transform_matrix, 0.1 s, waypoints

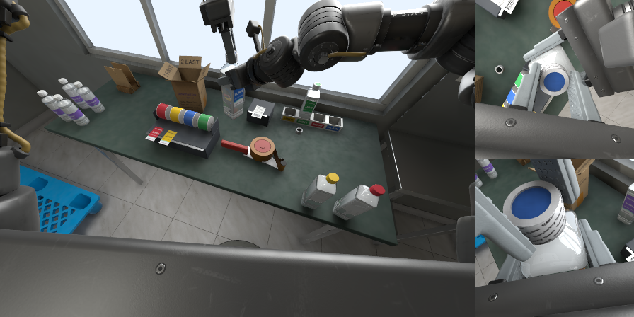R 608 64 1148, 60 62 -50, 72 -69 0, 53. L 597 50 1219, 2 -22 -98, -100 -4 -1, 33. Base. Camera 122 5 1425, 56 4 -83, 6 -100 0
right matrix: 0.346 0.724 0.597 0.608 0.368 -0.690 0.624 0.064 0.863 0.004 -0.505 1.148; gripper: 0.053
left matrix: 0.039 -0.999 0.017 0.597 -0.975 -0.042 -0.219 0.050 0.220 -0.008 -0.976 1.219; gripper: 0.033
base: 0.000 0.000 0.000

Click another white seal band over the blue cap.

right matrix: 0.349 0.717 0.603 0.607 0.360 -0.697 0.620 0.063 0.865 0.001 -0.501 1.161; gripper: 0.044
left matrix: 0.040 -0.999 0.008 0.595 -0.978 -0.041 -0.205 0.049 0.205 0.001 -0.979 1.229; gripper: 0.023
base: 0.000 0.000 0.001
